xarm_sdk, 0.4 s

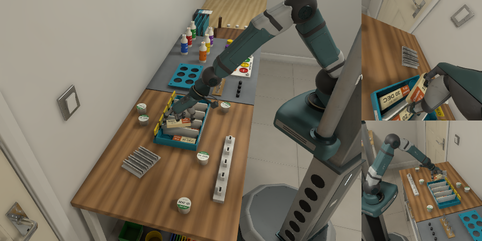R 349 497 115, 12 -5 -99, 36 93 -1, 58, tips 16 6 125, 21 42 64, 4 116 123. Base. Camera -370 969 866, 63 -41 -65, -55 -83 -1
arm.set_servo_cartesian([348.7, 496.5, 114.7, -179.6, 7.4, 158.9])
arm.set_gripper_position(512)
arm.move_thumb(15.5, 6.5, 124.8)
arm.move_index(20.6, 42.2, 63.9)
arm.move_middle(4.4, 116.4, 123.3)
base.move(0.0, 0.0, 0.0)

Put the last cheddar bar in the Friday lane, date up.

arm.set_servo_cartesian([418.2, 413.7, 114.3, -179.2, 7.8, 148.8])
arm.set_gripper_position(380)
arm.move_thumb(15.0, 15.5, 124.7)
arm.move_index(20.5, 41.7, 64.4)
arm.move_middle(4.0, 108.6, 124.8)
